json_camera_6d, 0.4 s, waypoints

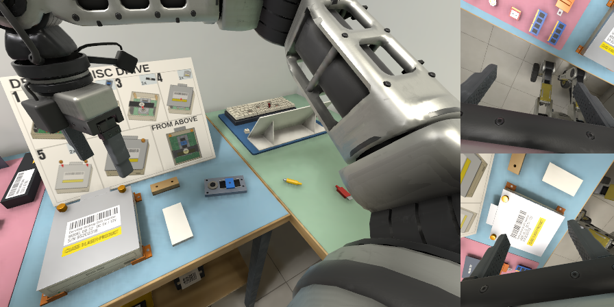R -205 10 317, 0 79 62, 90 27 -34, 84. L -407 105 89, 0 79 62, 77 -40 51, 110. Head -40 38. Camera 394, 0 -79 -62
{"right": {"position": [-0.205, 0.010, 0.317], "rotation": [0.431, -0.555, 0.711, 0.902, 0.266, -0.340], "gripper": 0.084}, "left": {"position": [-0.407, 0.105, 0.089], "rotation": [-0.643, -0.473, 0.603, 0.766, -0.396, 0.506], "gripper": 0.110}, "head": [-0.696, 0.664]}

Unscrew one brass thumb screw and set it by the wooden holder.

{"right": {"position": [-0.215, 0.014, 0.341], "rotation": [0.972, -0.142, 0.186, 0.234, 0.598, -0.767], "gripper": 0.071}, "left": {"position": [-0.406, 0.105, 0.089], "rotation": [-0.654, -0.467, 0.595, 0.756, -0.403, 0.515], "gripper": 0.110}, "head": [-0.694, 0.664]}
